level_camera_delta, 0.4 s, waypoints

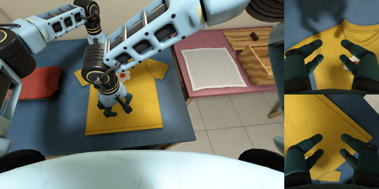R -90 430 183, 0 100 0, -74 0 -67, 36, tips 19 -26 131, 19 26 131, -19 26 131, -19 -26 131. L -202 482 494, 0 100 0, 100 0 9, 36, tips 19 26 131, 19 -26 131, -19 -26 131, -19 26 131. Base. Head 0 62. Camera 1308, 0 88 47, 100 0 0

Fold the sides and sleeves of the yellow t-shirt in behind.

R472509488500439500499t500500500i500500501m500500501r500500501 L499510501500500500501t500500499i500500500m500500500r500500500 B500500500
